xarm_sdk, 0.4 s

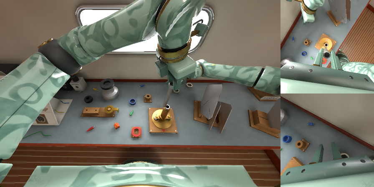R 601 -199 114, 41 41 -82, 70 -71 -1, 27. L 366 -116 338, 11 -29 -95, -95 -33 -1, 23. Base. Head 0 52. Camera 140 0 572, 62 0 -79, 0 -100 0
right.set_servo_cartesian([600.6, -198.5, 113.8, -179.3, -35.3, 44.3])
right.set_gripper_position(206)
left.set_servo_cartesian([365.5, -115.9, 338.4, -179.6, -18.3, -71.0])
left.set_gripper_position(179)
base.move(0.0, 0.0, 0.0)
head.move(-0.1, 52.0)

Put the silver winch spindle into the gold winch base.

right.set_servo_cartesian([600.5, -198.6, 113.8, -179.3, -35.3, 44.3])
left.set_servo_cartesian([370.3, -132.2, 337.5, -179.6, -18.3, -71.1])
left.set_gripper_position(0)
base.move(-0.1, 0.0, 0.0)
head.move(0.0, 52.0)
